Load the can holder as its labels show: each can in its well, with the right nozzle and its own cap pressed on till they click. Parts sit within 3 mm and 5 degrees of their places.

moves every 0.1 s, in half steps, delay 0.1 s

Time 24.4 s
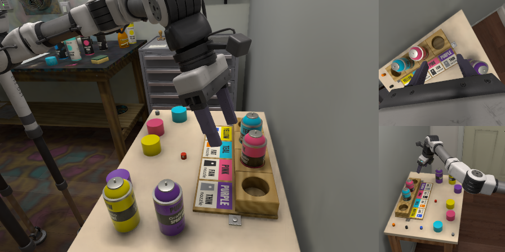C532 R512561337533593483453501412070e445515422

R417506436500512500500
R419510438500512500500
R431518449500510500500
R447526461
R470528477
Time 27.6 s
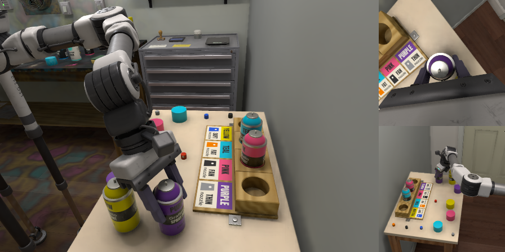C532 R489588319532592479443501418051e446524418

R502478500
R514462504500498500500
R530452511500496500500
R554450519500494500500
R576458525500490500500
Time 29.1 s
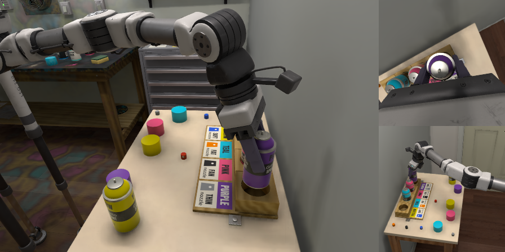C532 R532575334535593486461501408051e445525404

hold
hold
hold
R498504498
R498508498
R498512498
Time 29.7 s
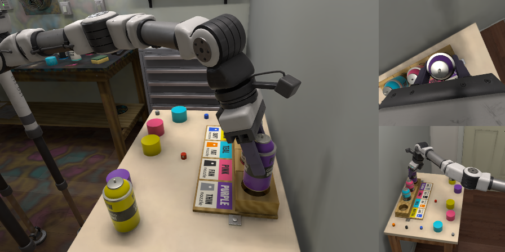C532 R532576334535593486461501408051e445525404

R500512500
R500514500
R500518502
R500524500
R500526500
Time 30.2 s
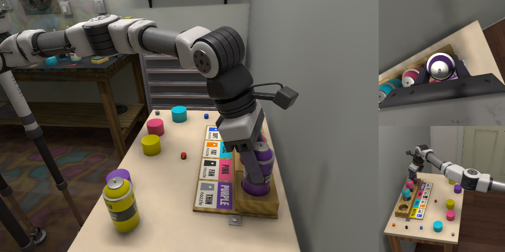C532 R532581333535593486461501408051e446527404

R498522500
R500518502500500500511
R500514500
R500508500
hold
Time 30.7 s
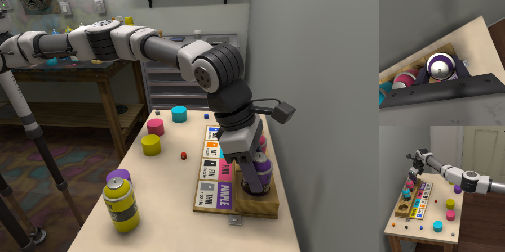C532 R532586333535593486461501408051e446531404

R498500500
hold
hold
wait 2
R500490500
R500474500
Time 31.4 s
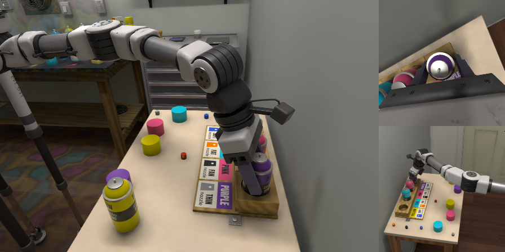C532 R531586333535593486461501408062e446531405

R498448500
R492430498
R472424495
R450430491500502500508
R426446487500506500500
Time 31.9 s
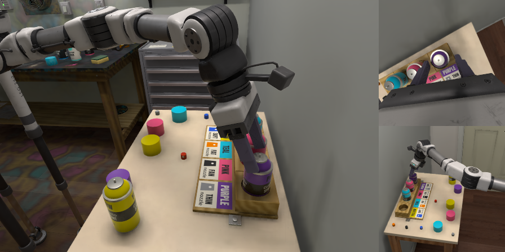C532 R527570333535592486461501408062e445523406

R406462482500508502500
R396480482500510502500
R392492480500510502500
R390500480502510502500
R390504480502510502500
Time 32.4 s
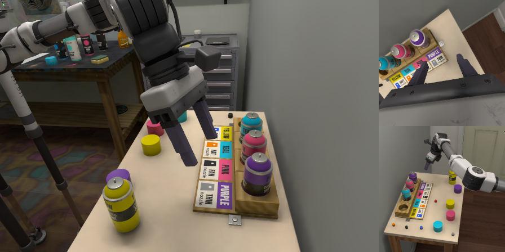C532 R501563328534592483454501411070e444513419

R392508480500510504500
R394510480500510504500
R400514482500508502500e498496504
R412518484500506502500e500502498
R440520489500504502500
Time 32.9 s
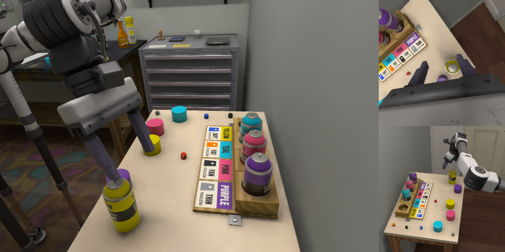C532 R473565323532593480446500416070e443509423

R468520493
R488518498
R496512498
R500506498
R500502500500502500500
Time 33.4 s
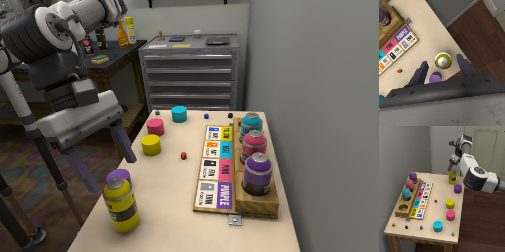C532 R466570321531593480445500416070e443510423

hold
hold
R502508500
R502520500
R500538500
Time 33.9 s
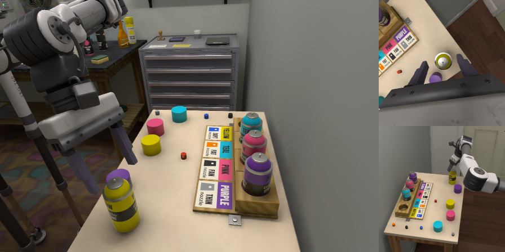C532 R466571322531593480445500417070e443511423

R500554500
R500562500
R500558500
R500544500
R500528500500500500460
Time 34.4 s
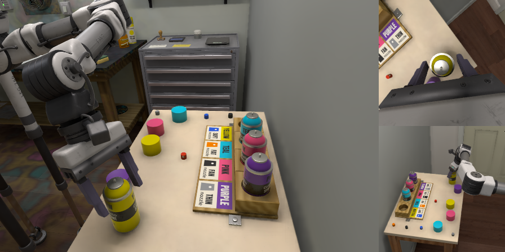C532 R466585321530593480445500417070e445517422

R500514500500500500460
R500508500500500500460
R500504500
R500502502500500500460
R500500502500500500460
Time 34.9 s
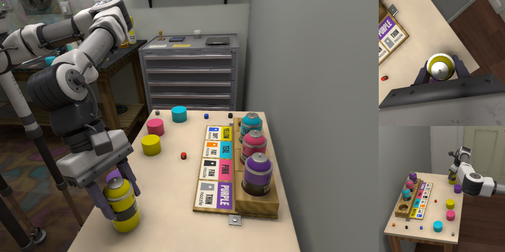C532 R466588321530593480445500417051e446519422

R500500500500500500490
R500500500500500500490
R500500500500500500490
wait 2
R502490500
R506478504
R522466520500498500500
R537458539500496500500
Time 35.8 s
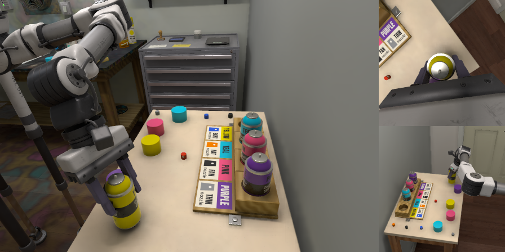C532 R467586322530593480445500417051e445518423

R555454553500494500500
R565454563500492500500
R571456567500492500500
R571458569500492500500
R571460569500490500500
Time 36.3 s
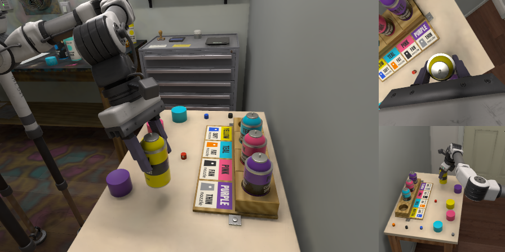C532 R484574338531593482450500413051e443514435

R573462569500490498500
R573462569500490498500
R571462571502490500500
R571462571502490500500
R573464569500490500500
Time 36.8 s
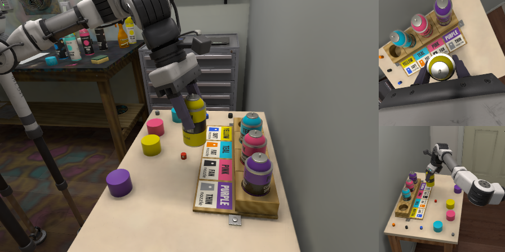C532 R503564358533593486458501409051e440512444

R573466569500490500500
R573470571500488498500
R573476573500488498500
R575482573500490498500
R575494573500492500500
